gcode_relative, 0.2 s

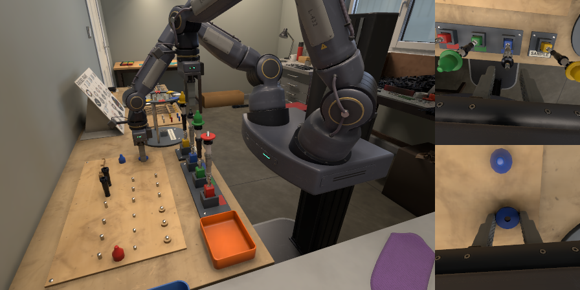R 544 -242 779, 0 0 -100, 0 -100 0, 37. L 375 -103 1022, 0 0 -100, -1 -100 0, 38. Base. Camera 531 612 1230, -29 -84 -45, -94 33 0

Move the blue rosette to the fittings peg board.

T1 G91 G1 X0.0 Y0.0 Z0.0 A0.0 B0.0 C0.0 S33.6
T2 G91 G1 X0.0 Y-0.5 Z-10.0
